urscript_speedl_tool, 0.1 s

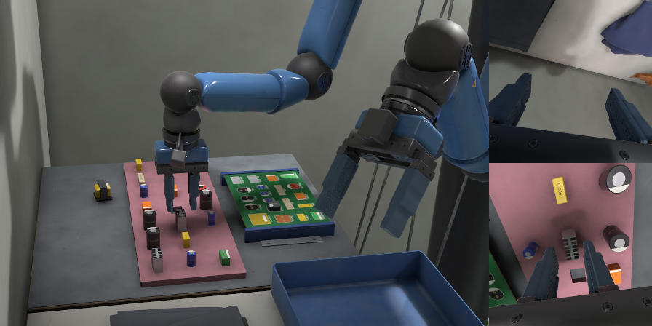R -101 636 1228, 0 100 0, -98 0 -21, 34. L 144 385 729, -43 73 -53, 60 -20 -77, 94. Base. Camera 700, 1 41 91, 100 -3 0

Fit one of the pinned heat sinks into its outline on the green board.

speedl(in_tool([-0.001, 0.004, 0.042, 0.00, 0.00, 0.00]), a=5) # right
rq_move(164) # right
speedl(in_tool([0.000, 0.000, 0.000, 0.00, 0.00, 0.00]), a=5) # left
rq_move(0) # left
set_base([0.000, 0.000, 0.00])
